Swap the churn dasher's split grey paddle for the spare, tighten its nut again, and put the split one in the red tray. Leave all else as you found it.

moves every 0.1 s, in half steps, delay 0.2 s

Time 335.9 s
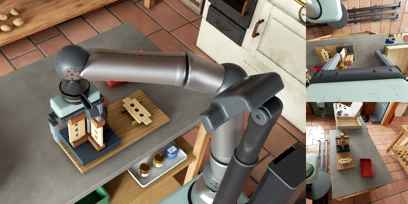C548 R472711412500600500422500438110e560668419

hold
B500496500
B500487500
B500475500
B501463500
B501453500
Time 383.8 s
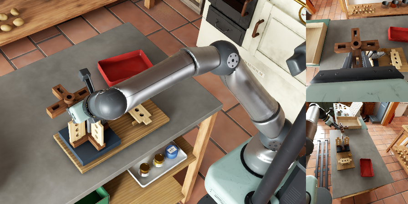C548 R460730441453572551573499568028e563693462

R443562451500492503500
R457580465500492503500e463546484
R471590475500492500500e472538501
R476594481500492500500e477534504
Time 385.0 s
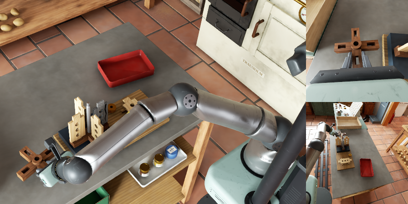C548 R439783424446572544563499578028e542721452

R500526500
R502512499
hold
R500502500
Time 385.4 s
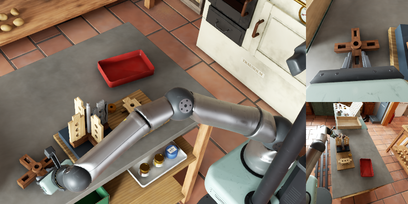C548 R439790423445571544562500578028e540726451

hold
R500502500500500500518
hold
hold
hold
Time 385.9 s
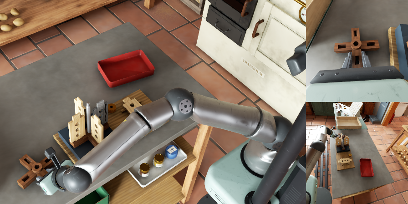C548 R439791423445571544562500578046e540726451

hold
hold
R500476500
R501448502
R503424503500502500500
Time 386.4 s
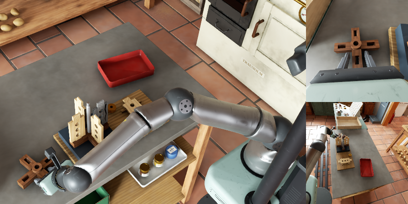C548 R439790423445571544562500578046e540726451

R501410504e513472500
R503402503501504502500e515472496
R504400505501506502500e515474490
R504398502501504502500
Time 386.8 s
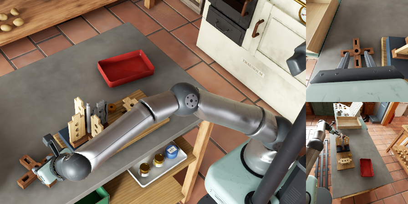C548 R439770424446571545564500577046e544718451

R505400506501506502500
R506398508503506503500
R510402512504506502500
R528414526504508502500
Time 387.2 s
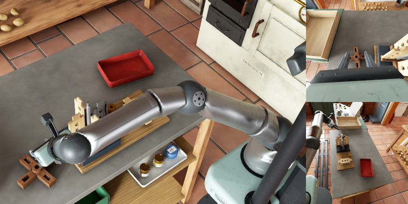C548 R441747425447570548567500574046e547713446

R545430541503508503500e532446541
R560456559503506503500
R570486567503506503491
R575504567501506502500
